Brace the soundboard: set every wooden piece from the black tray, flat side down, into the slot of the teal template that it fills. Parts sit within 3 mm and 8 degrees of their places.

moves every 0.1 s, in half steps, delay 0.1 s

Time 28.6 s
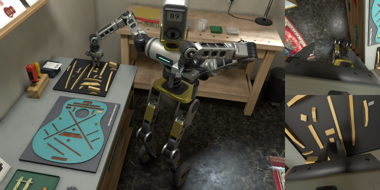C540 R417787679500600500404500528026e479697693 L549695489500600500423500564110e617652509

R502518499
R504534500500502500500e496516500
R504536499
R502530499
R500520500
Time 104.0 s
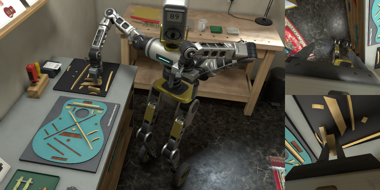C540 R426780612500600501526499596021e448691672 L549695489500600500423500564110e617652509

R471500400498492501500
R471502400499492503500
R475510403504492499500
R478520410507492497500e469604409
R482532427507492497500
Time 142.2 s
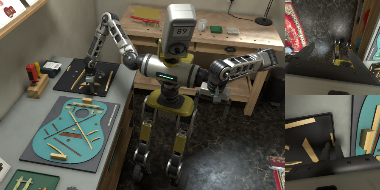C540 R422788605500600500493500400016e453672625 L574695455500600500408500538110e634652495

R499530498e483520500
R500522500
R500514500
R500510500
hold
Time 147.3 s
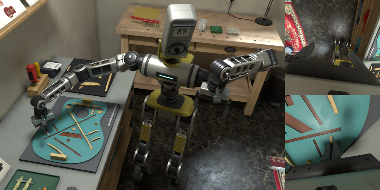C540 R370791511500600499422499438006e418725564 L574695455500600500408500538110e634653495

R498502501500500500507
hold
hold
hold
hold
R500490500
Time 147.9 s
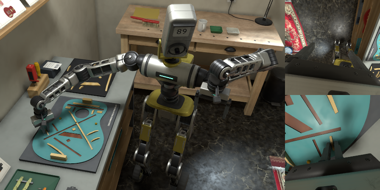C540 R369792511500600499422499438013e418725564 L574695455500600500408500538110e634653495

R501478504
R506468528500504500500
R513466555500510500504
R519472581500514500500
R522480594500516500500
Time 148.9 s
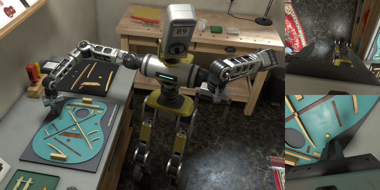C540 R378783548499600500411499454017e422697600 L574695455500600500408500538110e634653495

R524500606499516498500e535438544
R524500606500516500500
R524500606500514500500
R525500608501514497500
R524500606501514497500
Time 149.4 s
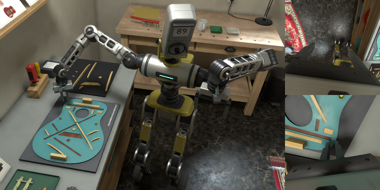C540 R385783578499600500405499467017e433682611 L574695455500600500408500538110e634652495

R524500606500516500500
R524498606500516500500
R526498606500514500500e541492538
R524500605500514500500e541498538
R524500606502516499500e537502535
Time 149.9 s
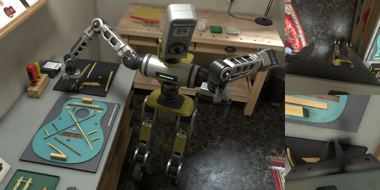C540 R392783607499600499402499482017e444677621 L574695455500600500408500538110e634653495

R524500606502516499500
R524500606500514500500
R524500606500514500500
R524500606502516499500
R526500606502516499500
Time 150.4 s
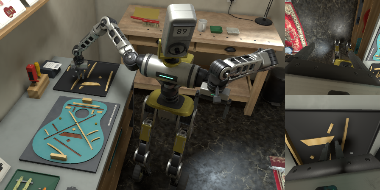C540 R399783637499600500400499496017e454681630 L574695455500600500408500538110e634652495

R524500606500514500500
R524500605500514500500
R525504602502514499500
R522510594502514499500
R517518577500514500500
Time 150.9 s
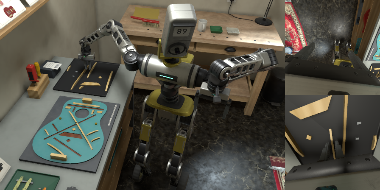C540 R406784666500600500401500510017e459692636 L574695455500600500408500538110e634652495

R513520555500510500500
R505514530502506499500
hold
R500500500
hold
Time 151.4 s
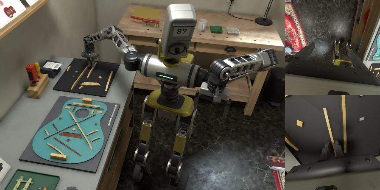C540 R408787676500600500401500517017e459698637 L574695455500600500408500538110e634652495

R500502500
R501518502
R499534503
R499534503
R500524500
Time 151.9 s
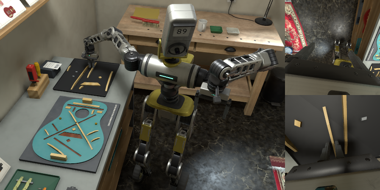C540 R408792676500600500401500517017e458703637 L574695455500600500408500538110e634652495

R500514500
R500508500
R501504502
hold
R500500500
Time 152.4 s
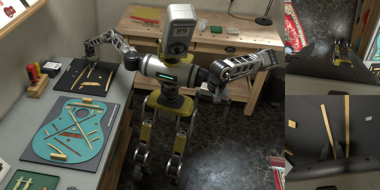C540 R409795676500600500401500517017e458705637 L574695455500600500408500538110e634652495

R500500500500500500483
hold
hold
hold
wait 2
R499478498
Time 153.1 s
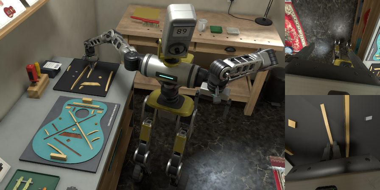C540 R409795676500600500401500517007e458705637 L574695455500600500408500538110e634652495

R498458494
R494448474500494500500
R488450447498488501500
R482460421498484501500
R478474406500482500500
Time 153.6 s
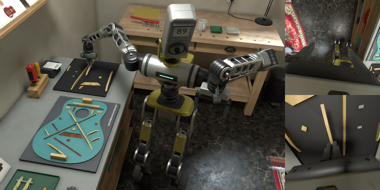C540 R406783666500600500400500509007e459689635 L574695455500600500408500538110e634652495

R477488397500482500500
R478498395498482501500
R480500394498482501500
R482500393500482500500
R484500393500482500500
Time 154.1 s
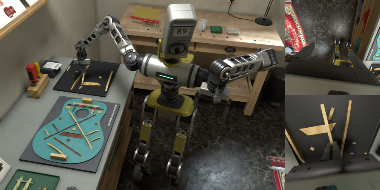C540 R400781637499600500400499492007e453678628 L574695455500600500408500538110e634652495

R484500393499482498500
R486500394497482499500e472488472
R488502393498482501500e472492472
R490500392500482500500e468492467
R492500391500484500500
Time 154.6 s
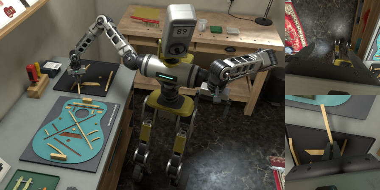C540 R397781607500600500403500474007e444674619 L574695455500600500408500538110e634653495

R493500393500484500500
R494500393498482501500
R496500392498482501500
R497500394500482500500
R499500393500482500500
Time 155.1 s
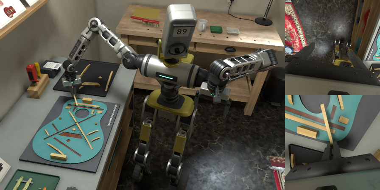C540 R395781577500600500409500459007e435675609 L574695455500600500408500538110e634653495

R501500392500482500500e465538475
R503500392500482500500
R503500392498482501500
R505502393498482501500
R507500392500482500500
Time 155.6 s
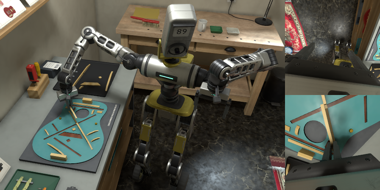C540 R396781546500600500418500443007e424689601 L574695455500600500408500538110e634653495

R508500394500482500500
R510500393500484500500
R512500392498484501500
R513500392498482501500
R516500393500482500500e495590410
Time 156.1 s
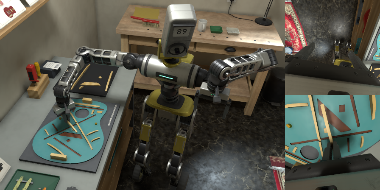C540 R399781517500600499428500431007e418717586 L574695455500600500408500538110e634653495

R517502395501482502500e501568403
R517508397498482505500
R518516403494482507500
R514524421492484507500
R510530443492488507500
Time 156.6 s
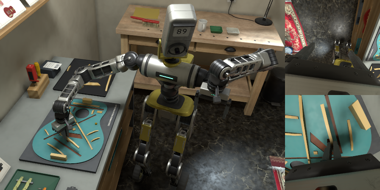C540 R403784490497600497441495420007e420731562 L574695455500600500408500538110e634652495

R505530468495492504500
R501528491
hold
R501506502
hold
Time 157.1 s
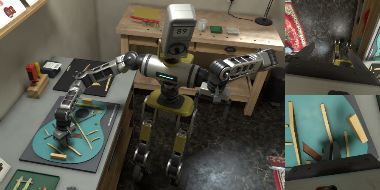C540 R404790486495600495444493418007e421734560 L574695455500600500408500538110e634652495

hold
R500504500
R500508500
R504508499
R506504498
R506502500
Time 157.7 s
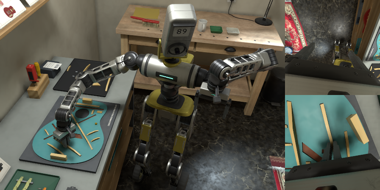C540 R404791486495600494443492418007e421734560 L574695455500600500408500538110e634652495

R505502502
R503502503499500498500
R503502501501500497500
R503504501506500493500
R500504500512500491500
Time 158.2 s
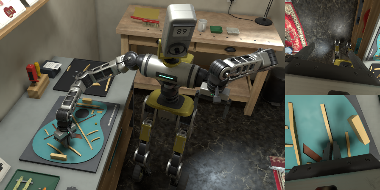C540 R405791486496600495443493418007e421734559 L574695455500600500408500538110e634652495

R500504500510500492500
hold
hold
R500502500500500500510
R500502500500500500507
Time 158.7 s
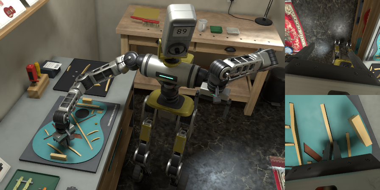C540 R405792486500600500443500418007e422735556 L574695455500600500408500538110e634652495

hold
hold
hold
hold
R498484501
R500466504500502500500
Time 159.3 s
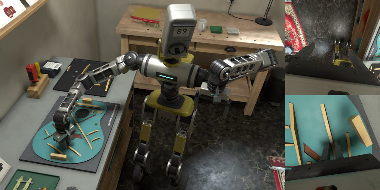C540 R405791486500600500443500418014e422734556 L574695455500600500408500538110e634652495

R511450523500512500500
R525442546500524500500
R533452567500532500500
R535468574499532498500
R526484550499520498500
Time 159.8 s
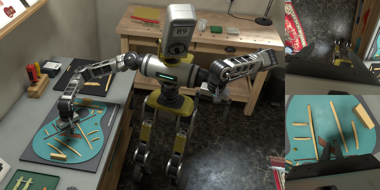C540 R411778499499600500427499432014e418727571 L574695455500600500408500538110e634652495

hold
R503500501
hold
B499500501
B499500511
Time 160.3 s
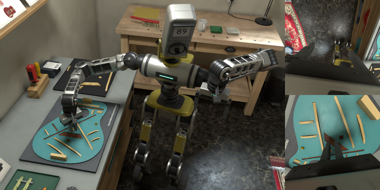C540 R412777502500600500425500434014e418726574 L575695455500600500407500538110e634652495

B500500527
L502500499 B501500544
R501500497 B500500554
L503500501 B500500557
B500500552
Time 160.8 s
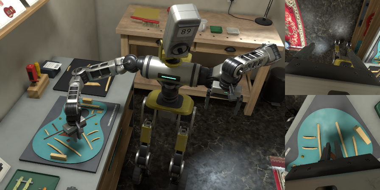C540 R424777480500600500437500423014e417726552 L591695462500600500403500522110e643653510

B500500540
B500500522
L497500499 B497500506
R497502503 B490500499
R499500503 B479500499
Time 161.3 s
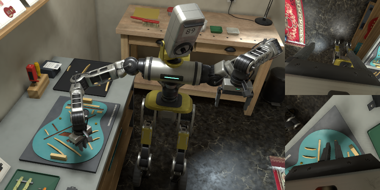C540 R430778473500600500443500418014e419726544 L599695467500600500401500515110e647653520

B467500500
B457500500
B450500500
B444500500
B439500500
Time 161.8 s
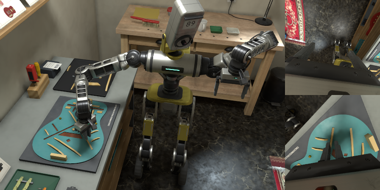C540 R434778497500600500443500418014e422726568 L602695491500600500401500515110e651652544

B436500501
B435500501
B437500500
B440500500
B446500500
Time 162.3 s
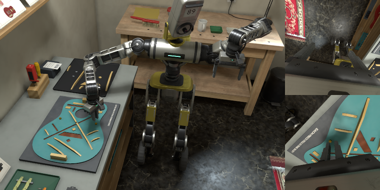C540 R439777532500600499443500418014e427726603 L608695526500600500401500515110e656652579

B453500500
B461500500
B471500500
B481500500
R499502498
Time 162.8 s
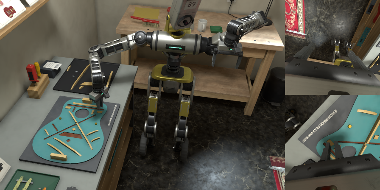C540 R442777551500600499443499418014e430726622 L611695546500600500401500515110e659652598

B499500493
B501500478
R498500501 L497500499 B500500462
R497500503500502500500 B500500449
B499500440
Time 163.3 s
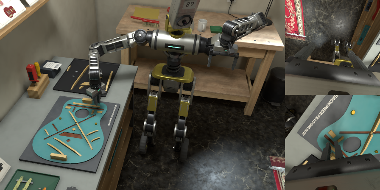C540 R433777564500600500434500425014e429726636 L600695541500600500403500525110e654652588

B499500434
R501500502 L498500501 B500500433
B500500437
B500500445
B500500456
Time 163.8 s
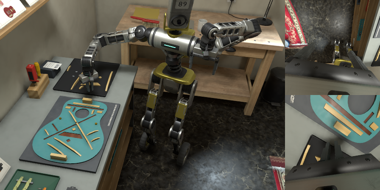C540 R419778597500600500418500443014e432726668 L575695533500600500412500547110e638652566

B500500470
R499500498 L502500499 B500500486
R500500496 L504500500
hold
hold
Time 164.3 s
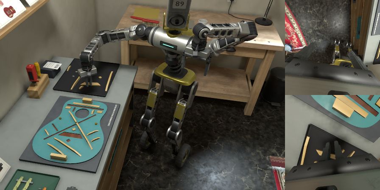C540 R417778604500600500415500448014e434726674 L570695532500600500415500552110e634652562

hold
R485502523500506500500
R469506547500514500500
R453508566500518500500
R446510577500520500500
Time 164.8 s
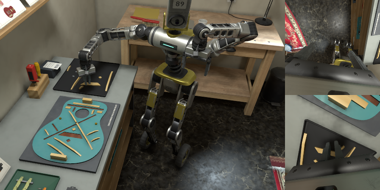C540 R411779613500600500411500455014e434722681 L569695533500600500415500552110e634652562

R442510583500522500500
R440510584500520500500
R439510586500520500500
R439510586500520500500
R439510586500520500500
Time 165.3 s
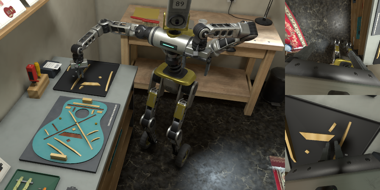C540 R394782636500600500403500474014e437710692 L569695532500600500415500552110e634652562

R441510585500520500500
R441506585500520500500
R441502585500520500500
R439500586501520502500
R441500585503520501500
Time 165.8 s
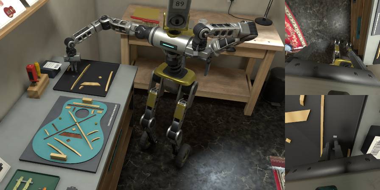C540 R377783660500600499400500493014e438707693 L569695532500600500415500552110e634652562

R443506580502520499500
R445512573500520500500
R456518562501516502500
R468520545501514502500
R483514524
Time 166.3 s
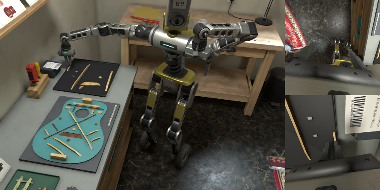C540 R364786679500600499401500510014e435718685 L569695533500600500415500552110e634652562

R495506504502502499500
R497500499
hold
hold
R500516500
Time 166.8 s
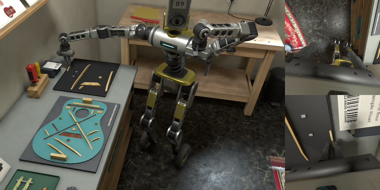C540 R364787680500600500401500511014e435719682 L569695532500600500415500552110e634652562

R502532499
R501532497
R500524500
R500516500
R500510500
